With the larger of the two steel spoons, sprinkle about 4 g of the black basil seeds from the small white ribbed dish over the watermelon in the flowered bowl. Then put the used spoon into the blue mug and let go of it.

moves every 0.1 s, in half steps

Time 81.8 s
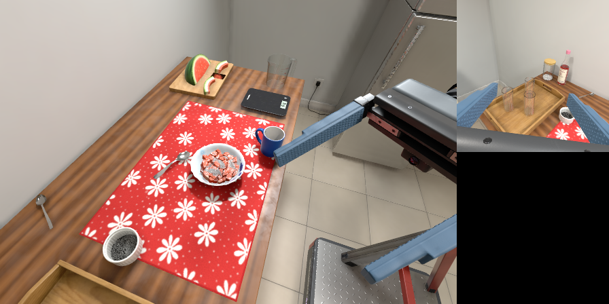C549 R527548273413534463463508593128e685493270

R500500500500500500460
R496504505504498501460
R492510511510496503460
R481524526521490508500
R469540542536484512500
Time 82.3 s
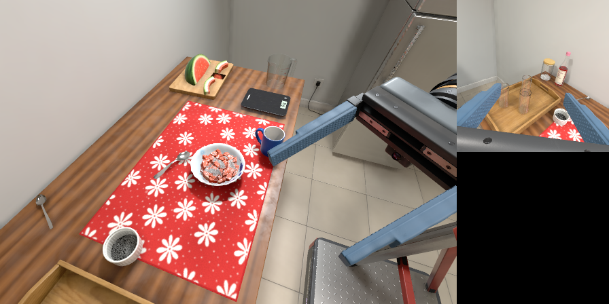C549 R525552276414535462459496591105e681492271

R456554559550476517460
R450560567560472520460
R445568574565470523460
R444568575565468523460
R444568578566468522460
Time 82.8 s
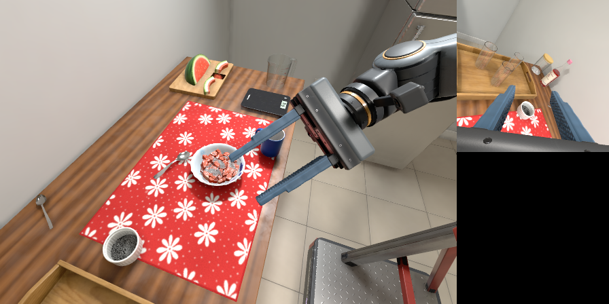C549 R511568295417540460444444561054e657492280

R444568578566466522473
R446568577566466522500
R443570577563466522500
R443566577563464522500
R444568578564462521500
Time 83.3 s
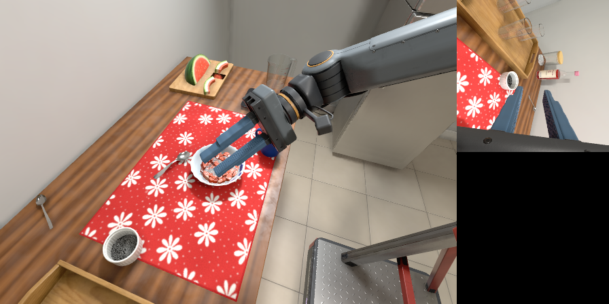C549 R496586314422547459449414500038e632499296

R444568578564462521500
R444570578562462521500
R444572578562462521500
R444572578562460521500
R443574577560458520500
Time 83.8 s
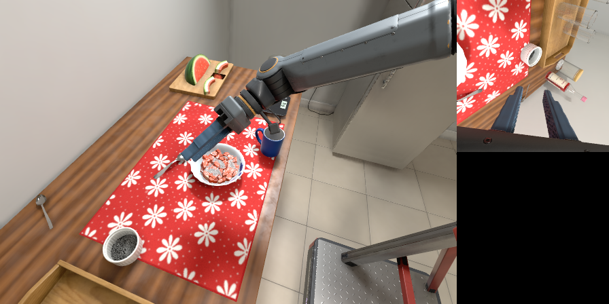C549 R481604335427556460477425438038e613514311

R443578580558458519500
R443580580558456519500
R443582580558456519500
R443586580557454517500
R442586581557452517500
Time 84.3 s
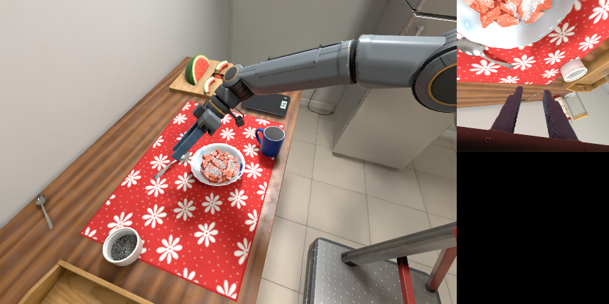C549 R466626356434565462520466408038e595539325

R444584575554454515500
R450576567546460515500
R462556551534470511500
R477538535522480507500
R487516518512490504500
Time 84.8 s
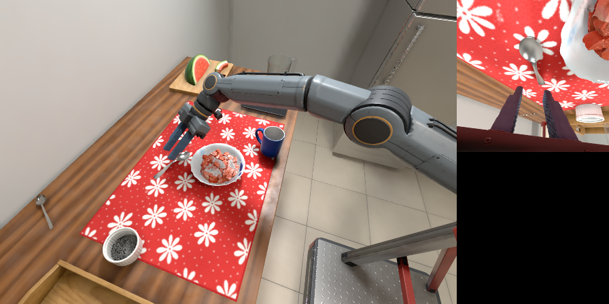C549 R456641369439571465549499413038e584570334

R494506508
hold
hold
R504506495500496500500
R507516490500492500500
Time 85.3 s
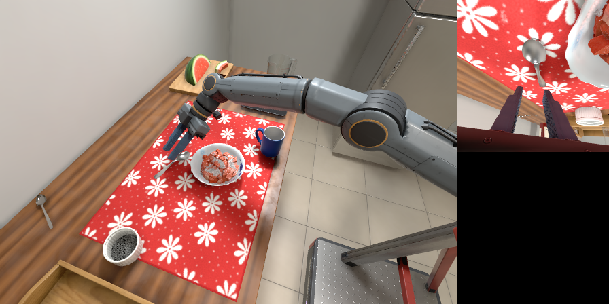C549 R456642369439571464551500414038e584572335

R507534490500492500500
R505544494
R504544498500498500500
R503534500
R500524500
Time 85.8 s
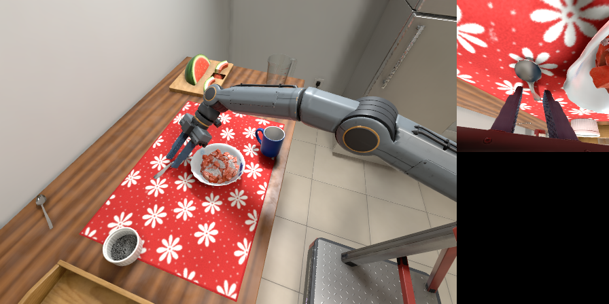C549 R457652368441571462553500415038e583577336

R498512499
R500506500
R500502500
hold
R500500500500500500497
R500500500
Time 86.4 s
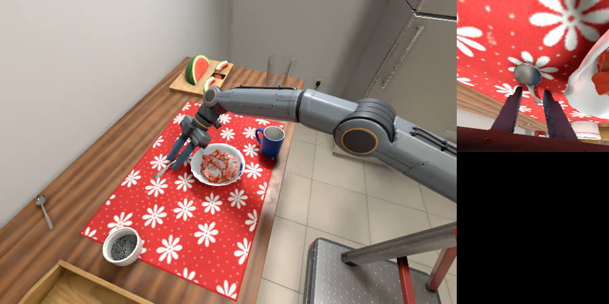C549 R457653368440571462553500415038e583579336

hold
R500498500500500500497
R500500500500500500497
R500500500500500500497
R500500500500500500497
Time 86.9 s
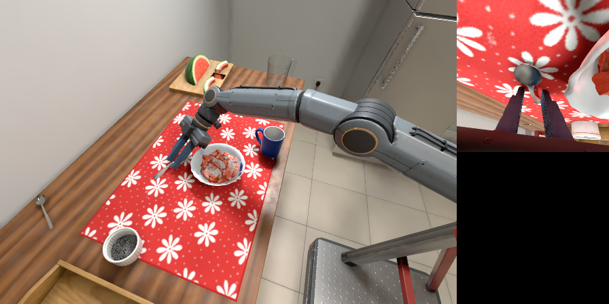C549 R457653368440571462553500415029e583579336

R500500500500500500497
R500500500500500500497
R500500500500500500497
R500498500500500500497
R500500500500500500497
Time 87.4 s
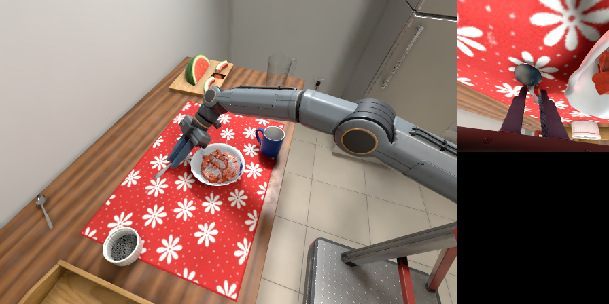C549 R457653368440571462553500415021e583579336

R500500500500500500497
R500500500500500500497
R500498500500500500497
R500500500500500500497
R500500500500500500497
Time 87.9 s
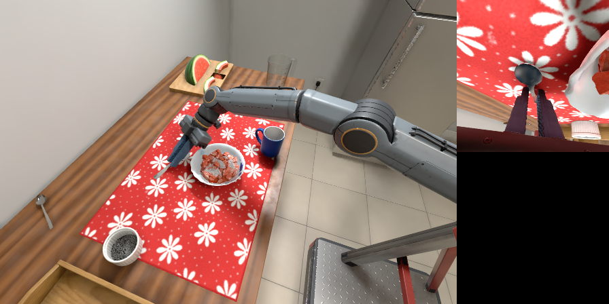C549 R457653368440571462553500415014e583579336

R500500500500500500497
R501500498500500500497
R501500498500500500497
R500500500
R499500502500500500497
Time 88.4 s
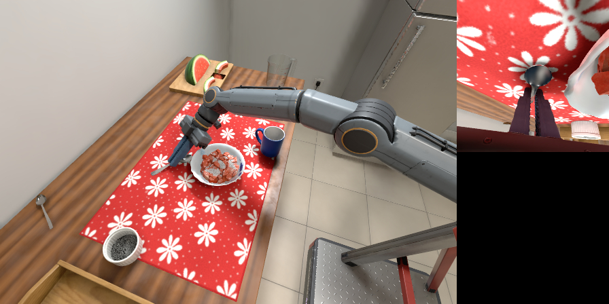C549 R457653368440571462553500415007e583579336

R500500500
hold
hold
hold
hold
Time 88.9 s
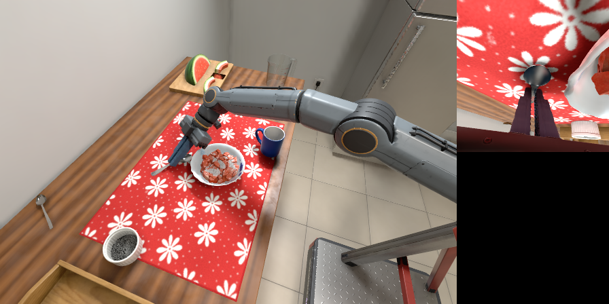C549 R457653368440571462553500415007e583579336

R500492500
R500480500
R498462499501508498500
R499450494502518497500
R501442488505536494500
